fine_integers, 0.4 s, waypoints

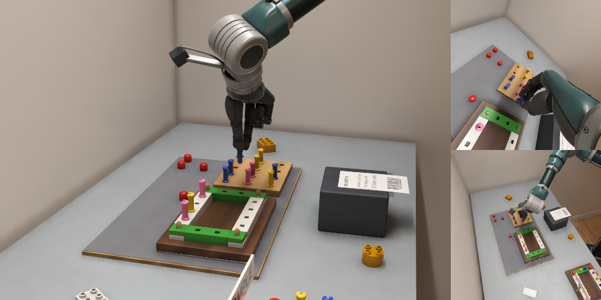R 184 -667 118, 1 -1 -100, -80 -60 0, 0, tips 14 40 124, 24 56 125, 6 52 125, -10 43 56, -22 42 51. Base. Camera 829 74 443, -60 -73 -33, -77 64 0
18409,-66658,11773,28013,-14024,158,0,1411,3990,12373,2425,5615,12542,594,5242,12467,-1005,4288,5633,-2170,4182,5125,0,0,0

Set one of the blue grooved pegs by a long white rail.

24939,-65078,11747,31071,-1599,271,0,1697,4660,12167,2277,5023,12340,587,5067,12367,-1023,4310,5607,-2133,4182,5120,0,0,3
